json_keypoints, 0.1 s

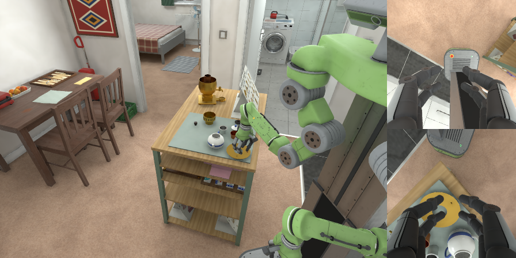R 147 -449 959, 1 -2 -100, 94 34 0, 28, tips 18 -22 147, 18 22 146, -18 22 146, -18 -21 146. L 236 136 939, 0 0 -100, 0 -100 0, 40, tips 18 28 146, 18 -28 146, -18 -28 146, -18 28 146. Base. Camera 601 439 1794, -16 -80 -58, -98 21 -2
{"right": {"points": [145.7, -446.3, 1079.2, 124.3, -457.6, 959.2, 169.6, -441.0, 959.3], "thumb": [18.4, -22.1, 146.9], "index": [18.4, 22.2, 146.5], "middle": [-18.4, 21.8, 146.5], "ring": [-18.4, -21.3, 146.2]}, "left": {"points": [235.6, 136.8, 1059.4, 235.6, 106.3, 939.5, 235.6, 166.3, 939.3], "thumb": [18.4, 28.3, 146.4], "index": [18.4, -27.8, 146.3], "middle": [-18.4, -27.8, 146.3], "ring": [-18.4, 27.8, 146.3]}, "base": [0.0, 0.0, 0.000]}

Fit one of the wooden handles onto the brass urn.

{"right": {"points": [150.2, -452.3, 1076.9, 128.0, -463.1, 956.9, 174.0, -446.2, 956.9], "thumb": [18.4, -22.7, 147.2], "index": [18.4, 23.0, 147.0], "middle": [-18.4, 22.6, 147.0], "ring": [-18.4, -21.6, 146.3]}, "left": {"points": [240.2, 130.8, 1060.1, 239.7, 101.1, 940.0, 239.7, 161.0, 940.1], "thumb": [18.4, 28.0, 146.3], "index": [18.4, -27.5, 146.3], "middle": [-18.4, -27.5, 146.3], "ring": [-18.4, 27.5, 146.3]}, "base": [-60.0, -25.8, 0.098]}
